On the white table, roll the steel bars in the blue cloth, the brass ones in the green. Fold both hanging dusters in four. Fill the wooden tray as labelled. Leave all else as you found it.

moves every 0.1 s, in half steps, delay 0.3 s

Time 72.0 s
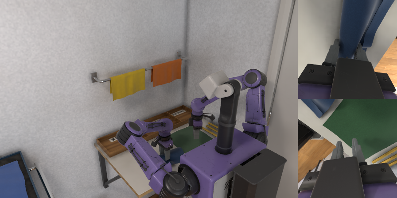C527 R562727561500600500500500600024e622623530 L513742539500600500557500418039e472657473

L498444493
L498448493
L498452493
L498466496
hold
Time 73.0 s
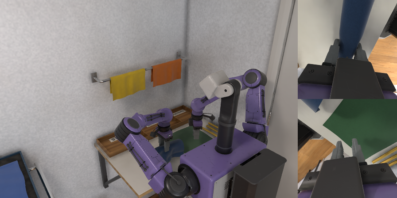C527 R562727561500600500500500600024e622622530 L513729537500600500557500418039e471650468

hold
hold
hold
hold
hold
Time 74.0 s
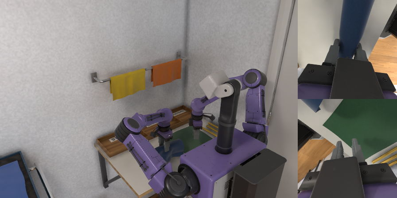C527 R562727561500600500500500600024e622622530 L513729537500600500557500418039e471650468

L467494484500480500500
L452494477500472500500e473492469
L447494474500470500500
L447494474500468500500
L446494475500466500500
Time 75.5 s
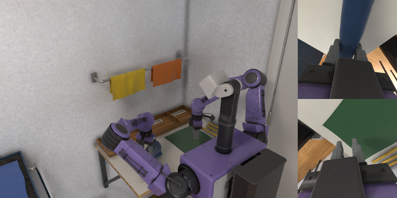C527 R562727561500600500500500600024e622622530 L485728525500600500593500464039e460645450

L443498468499454502500e487496465
L443498468499454502500e487498465
L445498470497454500500e489498466
L447498471500454500500
L450500473500456500500
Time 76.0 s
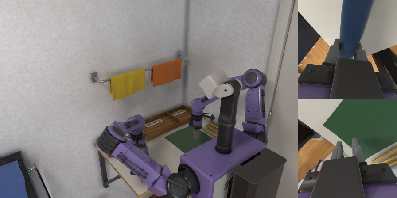C527 R562727561500600500500500600024e622622530 L474728519500600500600500496039e457643442

L454500474500458500500
L457500477500462500500
L460500479500464500500
L465500480500466500500
L469500481500468500500
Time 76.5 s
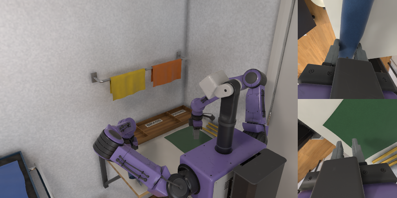C527 R562727561500600500500500600024e622622530 L463729513500600500596500527039e456643436

L472500483500470500500
L476500486499472502500
L477500484499474502500e496502489
L480500487499476502500e496502489
L486498489500484500500e496504489
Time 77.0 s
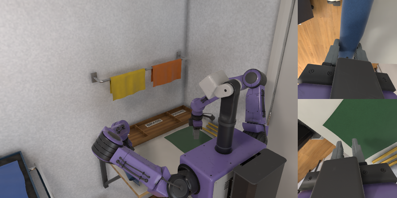C527 R562727561500600500500500600024e622622530 L456730509500600500587500550039e456642432

Le499500494
hold
hold
hold
hold
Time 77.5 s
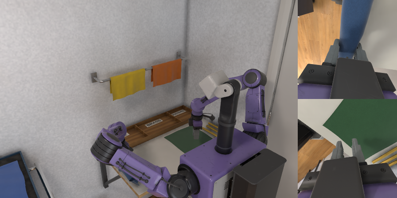C527 R562727561500600500500500600024e622622530 L454731508500600500582500557039e455642431

hold
hold
hold
hold
hold
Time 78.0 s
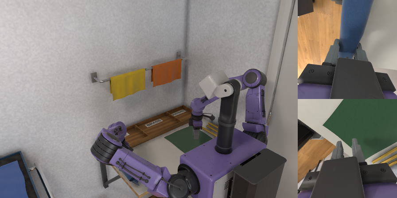C527 R562727561500600500500500600024e622622530 L454731508500600500582500557039e455642431

hold
L500504500
L500514500
L501520498
L503522500
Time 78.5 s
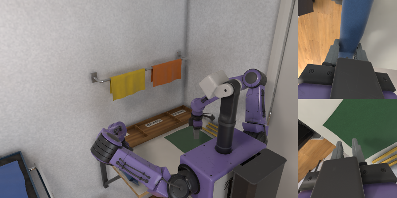C527 R562727561500600500500500600024e622622530 L454731508500600500582500557039e455642431

L503518500
L504516501
L511512506
L517510511
L525508517
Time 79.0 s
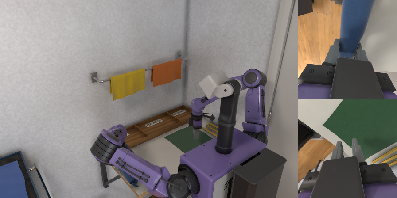C527 R562727561500600500500500600024e622622530 L454736508500600500582500557039e455644433

L528508519
L530508521
L531512519
L528514517
L526518515
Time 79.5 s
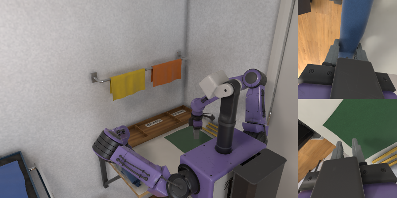C527 R562727561500600500500500600024e622622530 L459739512500600500582500557039e456643437

L523518516e503510522
L522518514
L519518512
L515516510
L514516508
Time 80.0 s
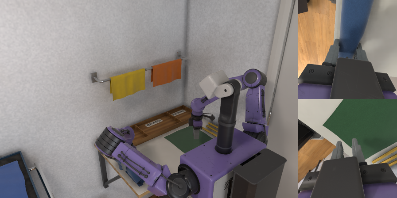C527 R562727561500600500500500600024e622622530 L464743515500600500582500557039e457645443

L512516507
L509514507
L508514503
L506508502
hold
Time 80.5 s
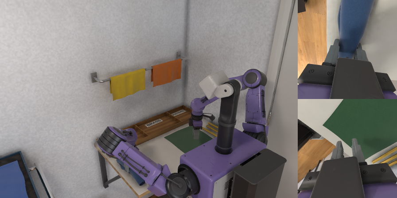C527 R562727561500600500500500600024e622622530 L466747517500600500582500557039e458646447

hold
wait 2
L500498500
L502500501
L502502501
L503504502
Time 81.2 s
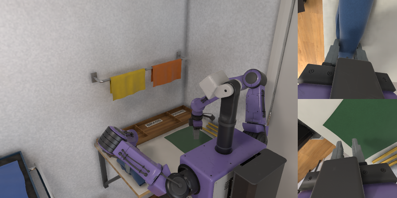C527 R562727561500600500500500600024e622623530 L467749517500600500582500557039e458647448

L503506500
L500496500
hold
L497496498
hold
hold
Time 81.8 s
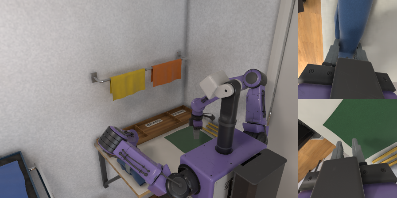C527 R562727561500600500500500600024e622623530 L467749517500600500582500557039e458647448

hold
L500502500500500500526
hold
hold
hold
hold
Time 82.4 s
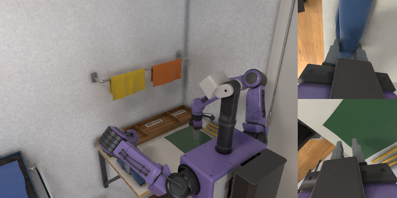C527 R562727561500600500500500600024e622622530 L467749517500600500582500557065e458647448

hold
L501488498
L501478498
L500468500
L500466500
L500462500
L501460498500504500500
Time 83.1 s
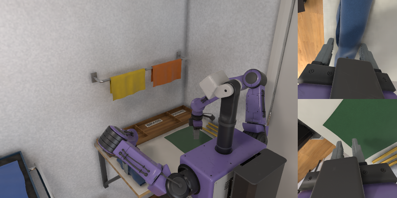C527 R562727561500600500500500600024e622623530 L467746517500600500582500557065e459645447

L508456496500516500500
L518454494500530500500e497490478
L534454489500540500500e499490476
L548454484500544500500e500488477
L555458482500540500500e506484479
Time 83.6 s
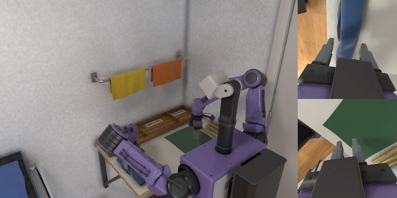C527 R562727561500600500500500600024e622623530 L468738517500600500586500551065e459642444

L559462480500536500500e508482483
L558468482500532500500e508484486
L552472482500528500500e507486491
L537482488e505492494
hold
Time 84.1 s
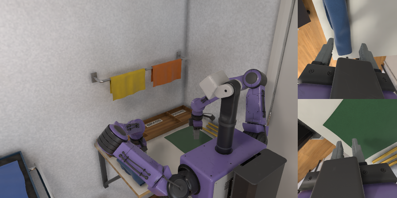C527 R562727561500600500500500600024e622623530 L478729513500600501597500525065e460639439

hold
hold
hold
B502500496
B507500484
B514500466
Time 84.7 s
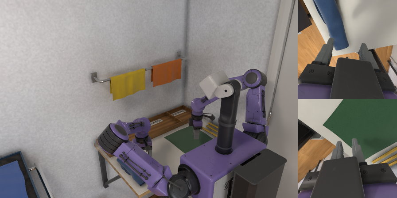C527 R562727561500600500500500600024e622623530 L483727512500600501598500518065e461638438

R502502504 L501500506 B521499448
L502500507499502502500 B527498435
B530498429
L503500502 B530498429
B528498434
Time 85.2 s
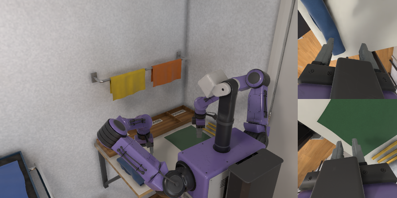C527 R571727566500600500510500599024e629623529 L487727526500600501600500508065e457638459

B524499443
B517499460
L497500498 B509500478
R498498496 L497498495
R497496495
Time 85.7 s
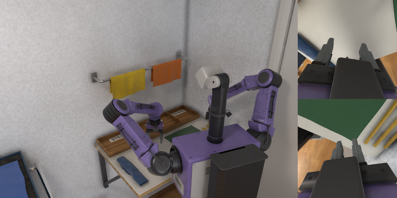C527 R594727577500600500533500594024e641623527 L504727557499600500599501484065e458638495

hold
hold
hold
L500500500
hold
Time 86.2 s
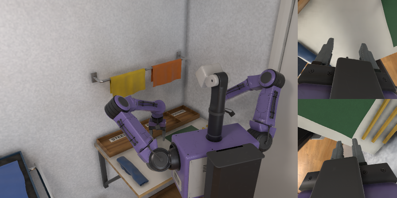C527 R595727577500600500534500594024e641623527 L504727558500600501598501482065e458638497

hold
R500500500
hold
hold
hold
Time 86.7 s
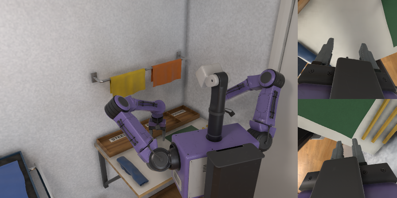C527 R595727577500600500534500594024e641623527 L504727558500600501598501482065e458638496

R503508528500512500504
R506516558500524500500
R507526585500536500500
R508530590500540500500
R506534586500544500500
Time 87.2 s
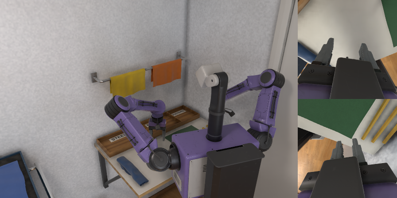C527 R595728580500600500539500592028e640623529 L504727558499600501598501482065e458638496

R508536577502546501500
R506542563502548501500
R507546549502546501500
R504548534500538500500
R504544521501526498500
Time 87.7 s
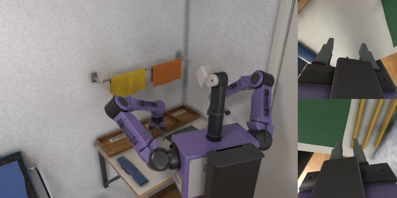C527 R597735597500600500565500576028e632630540 L504727558499600501598501482065e458637496

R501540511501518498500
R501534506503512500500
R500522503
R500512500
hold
